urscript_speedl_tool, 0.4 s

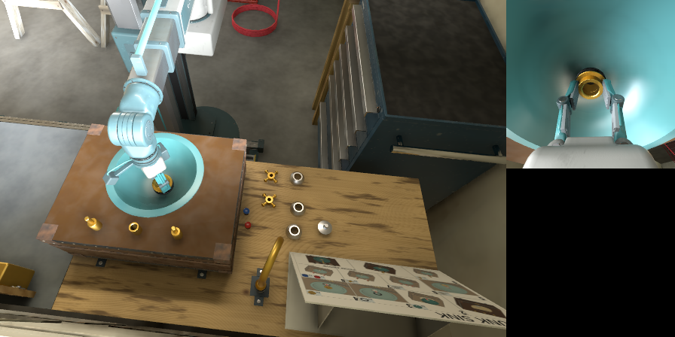R -233 701 355, 0 100 0, -65 0 76, 40. Camera 823, 3 87 49, 100 -3 0

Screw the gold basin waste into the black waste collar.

speedl(in_tool([-0.001, -0.002, 0.001, 0.01, 0.00, 1.97]), a=5)
rq_move(254)
